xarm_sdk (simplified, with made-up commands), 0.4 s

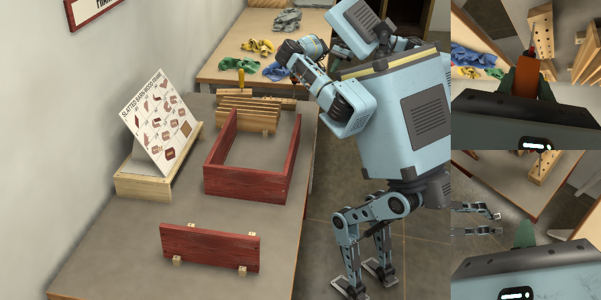R 564 -181 182, -1 56 -83, 100 2 0, 0. L 630 13 193, 62 15 -77, -24 97 -1, 42. Base. Camera -982 1399 1117, 72 -43 -55, -53 -85 -3
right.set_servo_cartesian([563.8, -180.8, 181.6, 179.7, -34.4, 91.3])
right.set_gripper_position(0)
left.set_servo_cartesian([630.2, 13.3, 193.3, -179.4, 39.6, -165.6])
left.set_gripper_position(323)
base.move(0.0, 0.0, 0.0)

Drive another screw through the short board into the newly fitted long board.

right.set_servo_cartesian([564.0, -180.7, 181.7, 179.8, -34.5, 91.3])
right.set_gripper_position(1)
left.set_servo_cartesian([630.3, 13.4, 226.8, -179.4, 39.7, -165.5])
left.set_gripper_position(247)
base.move(-0.1, 0.0, 0.0)
